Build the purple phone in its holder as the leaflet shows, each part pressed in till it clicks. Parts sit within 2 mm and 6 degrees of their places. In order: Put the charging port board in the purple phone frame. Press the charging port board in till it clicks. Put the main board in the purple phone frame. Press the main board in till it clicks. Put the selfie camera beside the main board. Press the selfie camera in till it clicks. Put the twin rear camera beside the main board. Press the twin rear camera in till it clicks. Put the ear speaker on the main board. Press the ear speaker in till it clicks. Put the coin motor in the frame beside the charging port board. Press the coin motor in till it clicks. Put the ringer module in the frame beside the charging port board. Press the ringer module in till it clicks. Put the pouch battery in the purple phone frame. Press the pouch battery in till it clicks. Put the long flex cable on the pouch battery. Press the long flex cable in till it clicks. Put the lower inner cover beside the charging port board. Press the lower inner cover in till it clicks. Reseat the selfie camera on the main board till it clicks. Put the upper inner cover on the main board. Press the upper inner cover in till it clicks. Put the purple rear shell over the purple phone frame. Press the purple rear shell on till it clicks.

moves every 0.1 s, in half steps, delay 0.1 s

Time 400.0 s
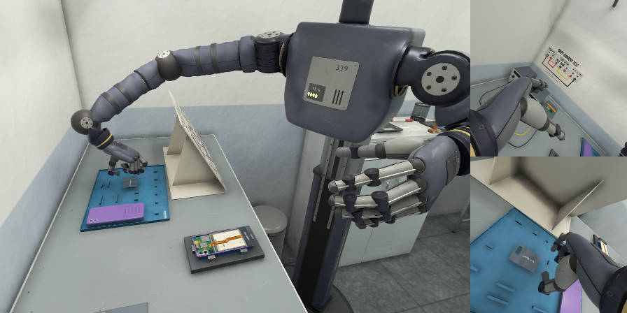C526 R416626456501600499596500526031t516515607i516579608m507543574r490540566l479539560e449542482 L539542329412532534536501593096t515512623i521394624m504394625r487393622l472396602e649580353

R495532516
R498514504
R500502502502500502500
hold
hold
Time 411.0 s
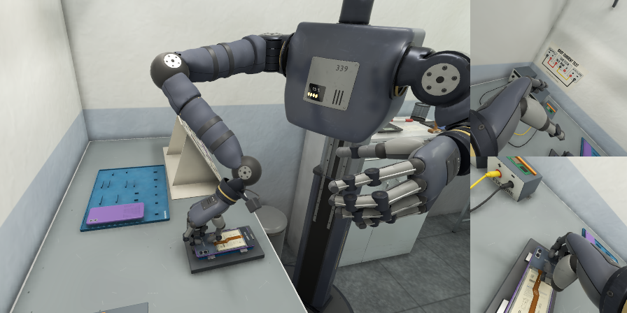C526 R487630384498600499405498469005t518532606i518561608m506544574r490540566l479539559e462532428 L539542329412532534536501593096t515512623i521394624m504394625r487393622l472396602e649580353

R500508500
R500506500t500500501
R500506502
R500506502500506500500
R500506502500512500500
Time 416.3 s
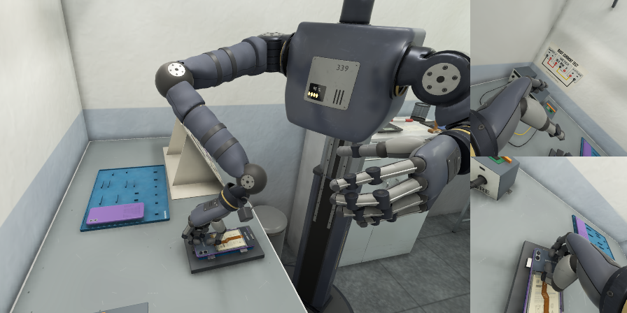C526 R487631384497600499400497496005t517533605i518562607m507544575r490540567l478539560e464538427 L539542329412532534536501593096t515512623i521394624m504394625r487393622l472396602e649580353

Ri500500501
Rt500502500i500498500m500500499r500500498l500500499
Rt501504499i501496499m500500497r500500497l501500497
hold
R500508502t501503500m500500497r500500497l501501497
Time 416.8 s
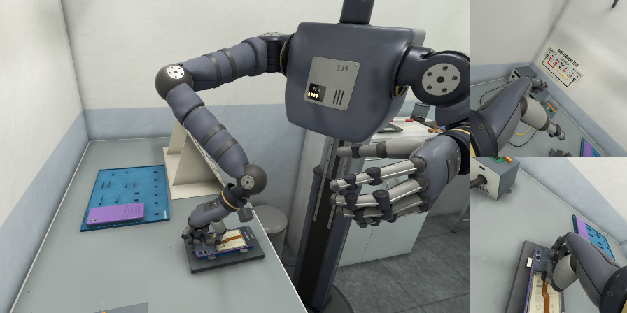C526 R487632384497600499400497496002t518535604i519560605m507544572r490540564l479539557e464539427 L539542329412532534536501593096t515512623i521394624m504394625r487393622l472396602e649580353

R502498502m500500497r500500497l501500497
R500490500m500500497r500500497
R500484500m500500497r500500497l500500498
R500486500t500496502i499503502m500500505r499501504l499501504
Rl499501504
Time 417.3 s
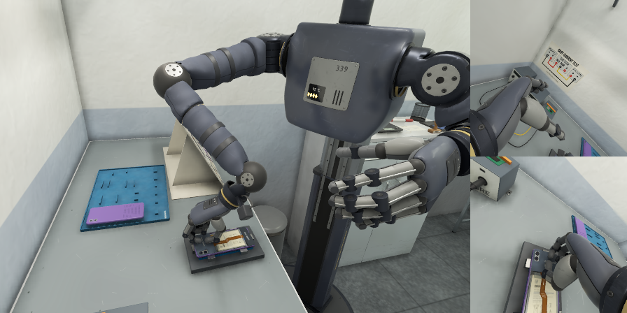C526 R487629384497600499400497496002t518535605i519560607m507543571r490540562l479540557e463537428 L539542329412532534536501593096t515512623i521394624m504394625r487393622l472396602e649580353

hold
Rr500500502l500500501
hold
R500502500
R500506500l501499500
R500510500
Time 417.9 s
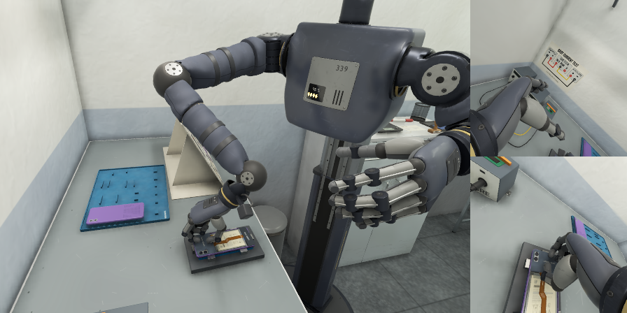C526 R487630384497600499400497496005t518533606i518561608m507544574r490540566l478540559e463538427 L539542329412532534536501593096t515512623i521394624m504394625r487393622l472396602e649580353

R500510500l501499501
R500508500
R500506502
R500506502502504500500
R500506502502512500500
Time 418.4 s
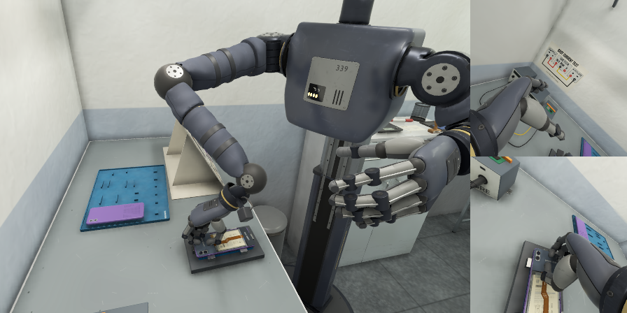C526 R487631384497600499400497496005t518533606i518561607m507544574r490540566l479539560e464539427 L539542329412532534536501593096t515512623i521394624m504394625r487393622l472396602e649580353

R500506502500516500500t499499501
R500506502500516500500
R500506504500514500500i500501501
R500506504502514498500
R500506502502512498500t500499502
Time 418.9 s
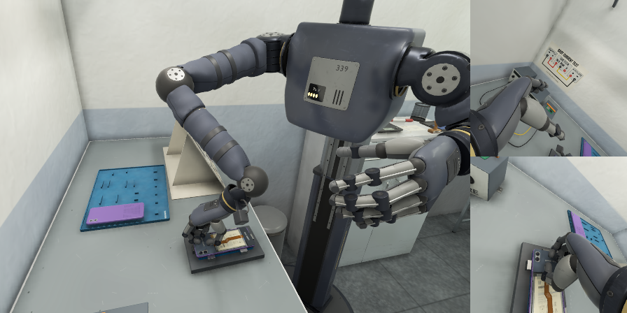C526 R487631384497600500400497509004t517533606i518561607m507544574r490540566l479539560e465541427 L539542329412532534536501593096t515512623i521394624m504394625r487393622l472396602e649580353

R500508502i499501502
R500512502500504500500t501498502i499502502
R498516502500504500500
R498518502t502498502i499502502
R500518502502502500500
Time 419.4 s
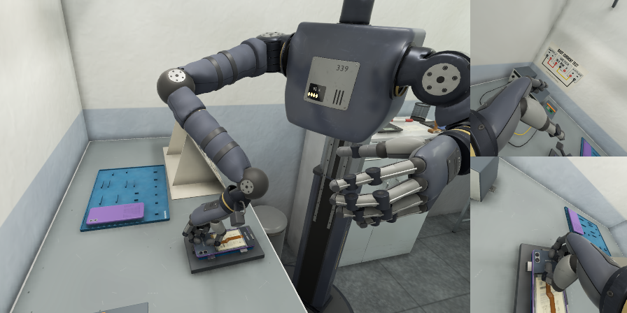C526 R487631384497600500401497515004t516533605i518561607m507544574r490540566l479539560e465542426 L539542329412532534536501593096t515512623i521394624m504394625r487393622l472396602e649580353

R498518504
R498518504502502498500t503498503i499503503
Rt503497503
hold
Rt504497504
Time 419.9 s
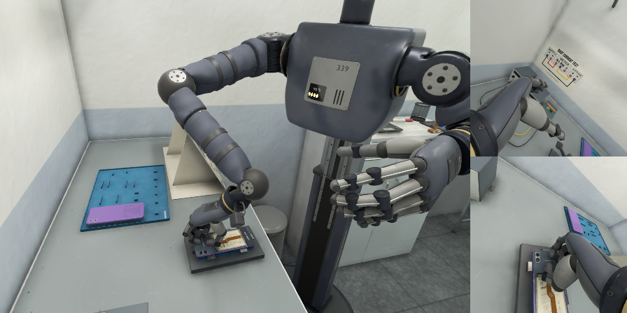C526 R487631384497600500401497515004t516533605i518561607m507544574r490540566l479539560e465542426 L539542329412532534536501593096t515512623i521394624m504394625r487393622l472396602e649580353

R498514504
R498508504i498504503 L496500498
R498498502
R498486500i499504503
R500480500t502497502
R500480500t499500499i500498499
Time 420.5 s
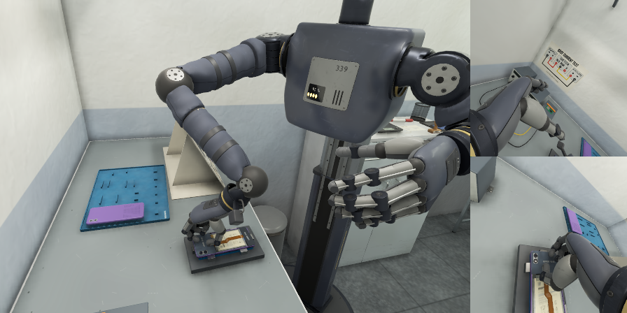C526 R487628384498600501401498516009t520530609i517565611m507544574r490540566l479539560e465540427 L538542329412532534536501593096t515512623i521394624m504394625r487393622l472396602e649580353

R502488500t498502498i501497498
Rt498502497
Rt498502498i500499498
R498500500t499501499
Rt500498500i500502499
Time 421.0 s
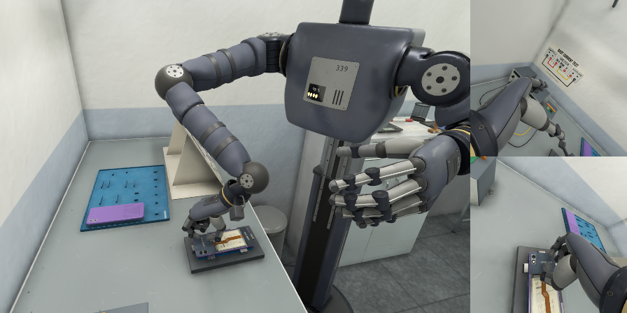C526 R487627384498600501401498516005t518532606i518562608m507544574r490540566l479539560e464539427 L539542329412532534536501593096t515512623i521394624m504394625r487393622l472396602e649580353

R498488500t499489500i499510500
R492472497500502500500t498483504i497518504
R475456492496506502500t496482510i497524515
R457444484492510503500t498479517i498524517
R438442479481516508500t500479514
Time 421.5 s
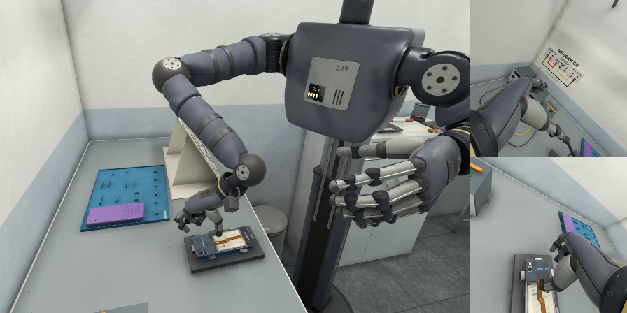C526 R482618382496600498402497520039t515512617i514589622m507544574r490540566l479539560e461533429 L539542329412532534536501593096t515512623i521394624m504394625r487393622l472396602e649580353

R424446477471520514500i501509503
R416452477460524519500t500493501
R412458476454528522500t499498500i500502500
R409466480454532522500
R407470480456532520500t500499500
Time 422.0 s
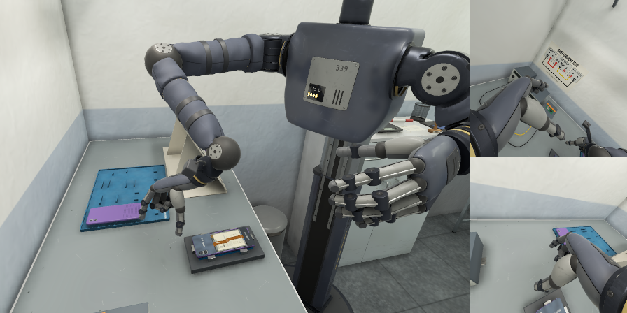C526 R458605375475591466411493545059t515496625i515598625m507544574r490540566l479539560e455528438 L539542329412532534536501593096t515512623i521394624m504394625r487393622l472396602e649580353

R405472484467530513500
R402474492480530504500
R400478501486532497500
R400484516491532493500
R409496536499532488500
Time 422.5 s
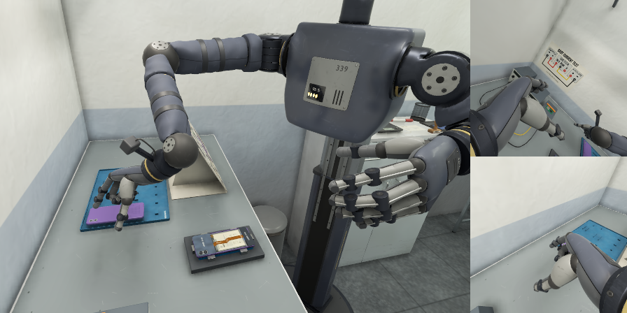C526 R431599373460582459429501570060t515496625i515598625m507544574r490540566l479539560e452527445 L539542329412532534536501593096t515512623i521394624m504394625r487393622l472396602e649580353

R419508557508532481500
R440520569517530469500
R462528575526528458500
R479534577530526450500
R492536574532524449500
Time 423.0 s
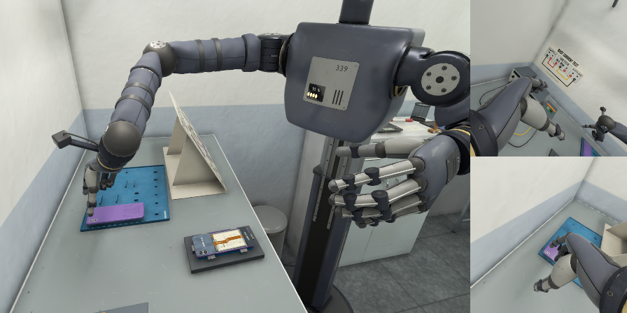C526 R417605393481597484453505588060t515496625i515598625m507544574r490540566l479539560e450529451 L539542329412532534536501593096t515512623i521394624m504394625r487393622l472396602e649580353

R498542574530522448500
R502550576528520448500
R506558573524518458500
R509562563516514471500
R506556545509508485500
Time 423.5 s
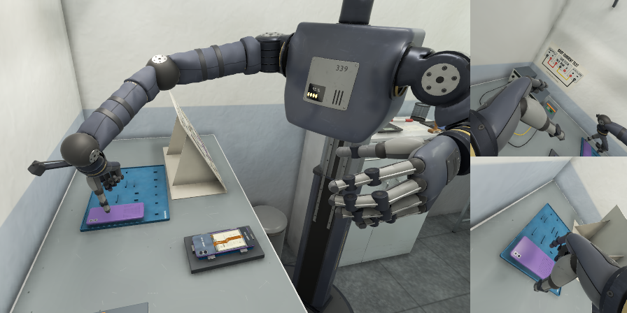C526 R419619413522597507471500596060t515496625i515598625m507544574r490540566l479539560e453539449 L538542329412532534536501593096t515512623i521394624m504394625r487393622l472396602e649580353

R504544524503504494500
R503526510
hold
hold
hold
hold
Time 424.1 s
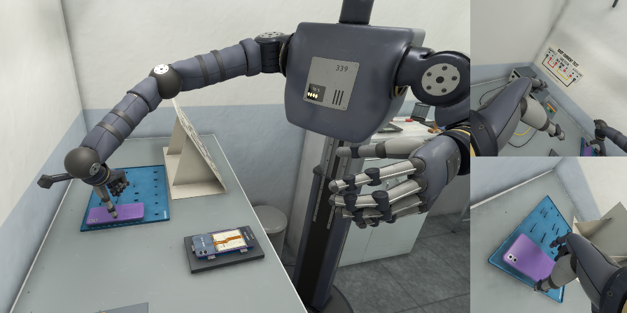C526 R420625417524597508473499596060t515496625i515598625m507544574r490540566l479539560e453543449 L539542329412532534536501593096t515512623i521394624m504394625r487393622l472396602e649580353

R500510500500502500500
R498520500
R498530500
R498532500
R500524500
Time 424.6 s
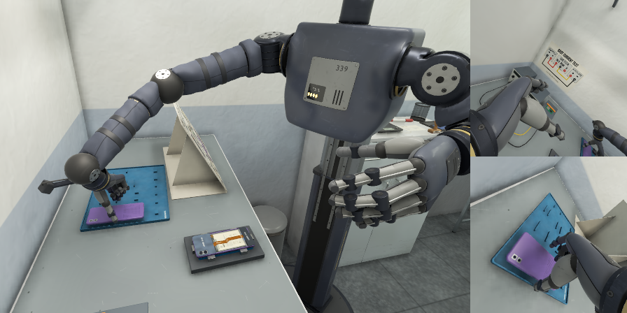C526 R419631417525597508474499596060t515496625i515598625m507544574r490540566l479539560e456547446 L539542329412532534536501593096t515512623i521394624m504394625r487393622l472396602e649580353

R500514500
hold
hold
hold
Rt500504500i500496500
Rt500505500i500495500
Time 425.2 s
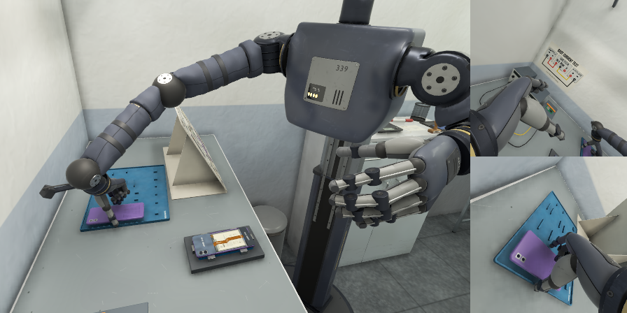C526 R419633416525597507473500596058t514497624i515595625m507544574r490540566l479539560e457548445 L539542329412532534536501593096t515512623i521394624m504394625r487393622l472396602e649580353

Ri500495500
Rt501505500i500495499
Rt501505499i500495496
Rt501506498i500494494
Rt500506498i500496497
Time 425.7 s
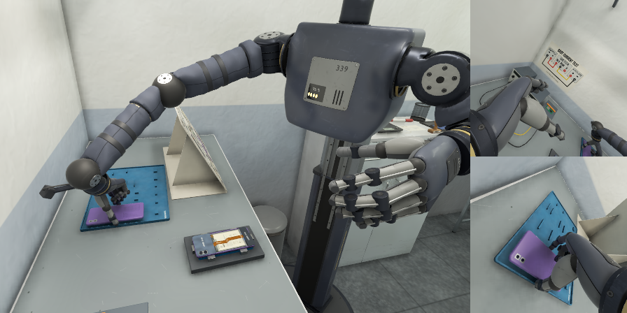C526 R419633416525597507473499596050t515501623i515589622m507544574r490540566l479539560e457548445 L539542329412532534536501593096t515512623i521394624m504394625r487393622l472396602e649580353

Rt500506502i500495503m500500499r500500499l500500499
Rt500509502i501490504m500500497r500500497l500500498
Rt500511502i501487503l501500497
Rm500500497r500500497
Rt501513500i501488498m500500497r500500497l501501497
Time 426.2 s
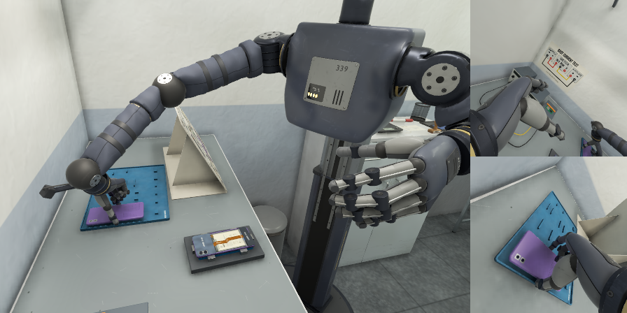C526 R419633417524597507474499596049t514502624i515588624m507544571r490540563l479539557e457548445 L539542329412532534536501593096t515512623i521394624m504394625r487393622l472396602e649580353

Rm500500497
Rm500500497r500500497l500500498
Rm500500497r500501497l500500498
R500498500
R500494500m500500497r500501497l500501498
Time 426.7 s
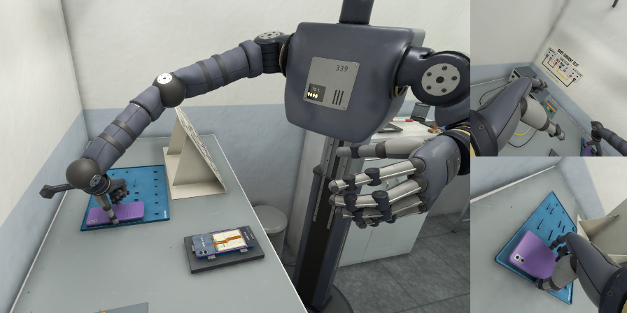C526 R419633417525597507473499596049t515502624i515588623m507544567r490541559l479540554e456548445 L539542329412532534536501593096t515512623i521394624m504394625r487393622l472396602e649580353

R500484500
R500474500m500500497r500501498l500501498
R500472500
R502478500
R502486500m500501499r499501499l500501499
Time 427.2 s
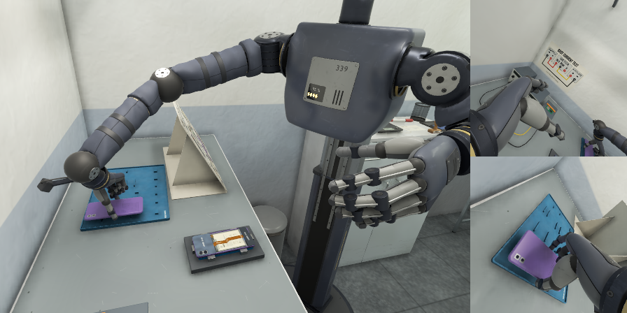C526 R419627417524597507473499596049t515502624i515588623m507544563r490542557l478541551e454544448 L539542329412532534536501593096t515512623i521394624m504394625r487393622l472396602e649580353

R500496500
hold
hold
R502480496
R509460485
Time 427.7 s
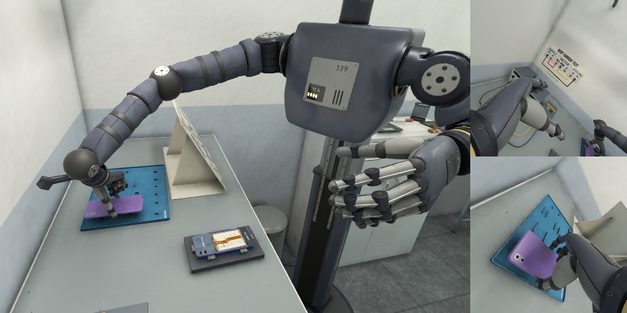C526 R420625416524597508473499596049t515502624i515588623m507545563r489542556l478542551e454543448 L538542329412532534536501593096t515512623i521394624m504394625r487393622l472396602e649580353

R526452458
R546460432
R565474415
R582490415498498500500
R597498426
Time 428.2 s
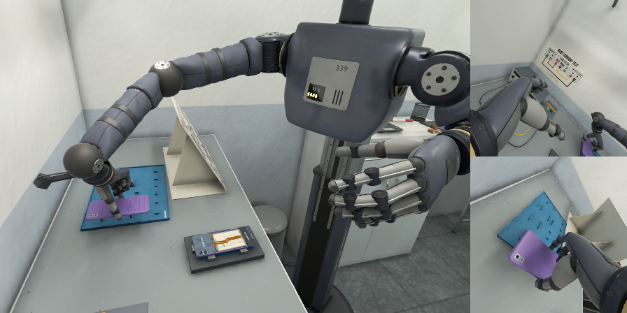C526 R436616396524597507473500596049t515502624i515588623m507545563r489542556l478542551e457540439 L539542329412532534536501593096t515512623i521394624m504394625r487393622l472396602e649580353

R603500441498498498500e519494463
R610500455e515486469
R615500468498498500500e510480475
R618500480e510484479
R619500488498500498500
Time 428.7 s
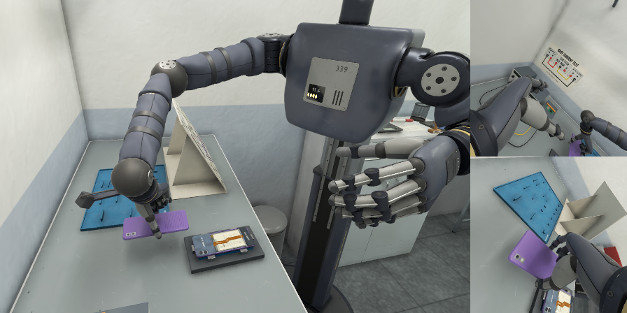C526 R467616386524597506471501596049t515502624i515588623m507545563r489542556l478542551e461536431 L539542329412532534536501593096t515512623i521394624m504394625r487393622l472396602e649580353

R621502498498500498500
R620506504498498498500
R612516506498498498500
R600526508
R570536508
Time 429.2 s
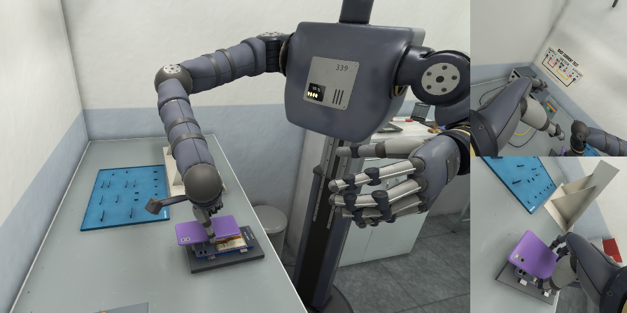C526 R497621387525597505470503595049t515502624i515588623m507545563r489542556l478542551e465541426 L539542329412532534536501593096t515512623i521394624m504394625r487393622l472396602e649580353

R536538505498500498500
R512524503
hold
hold
R500500500
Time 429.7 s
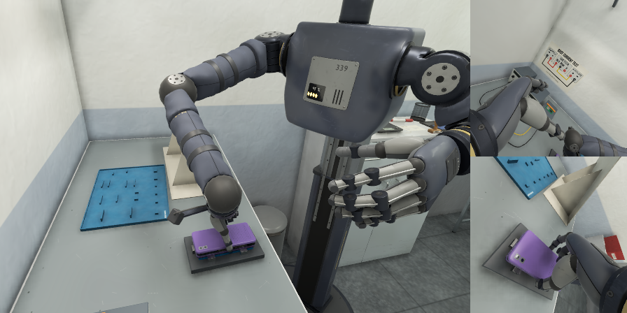C526 R500625388525597504470504595049t515502624i515588623m507545563r489542556l478542551e467544425 L539542329412532534536501593096t515512623i521394624m504394625r487393622l472396602e649580353

hold
R500508500
R498514500
R498514500
R500510500
hold
